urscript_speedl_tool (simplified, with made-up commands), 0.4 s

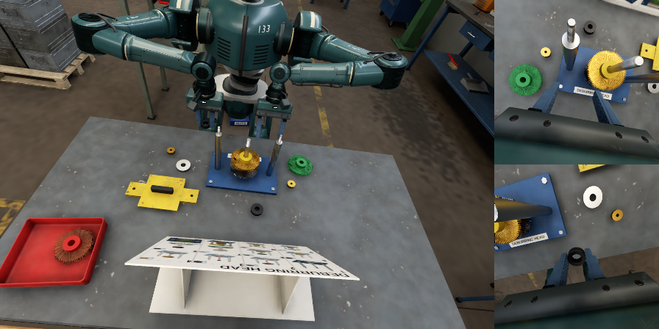R -78 571 628, 0 100 0, -100 0 7, 31. L 142 570 587, -3 91 -41, -100 0 6, 63. Base. Camera 713, 9 78 62, 99 -12 0

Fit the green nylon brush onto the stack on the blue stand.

right: speedl(in_tool([0.023, -0.171, -0.155, 0.00, 0.00, -0.02]), a=5)
right: rq_move(211)
left: speedl(in_tool([-0.023, -0.166, 0.020, 0.00, -0.71, 0.00]), a=5)
left: rq_move(108)
set_base([0.000, 0.000, 0.000])
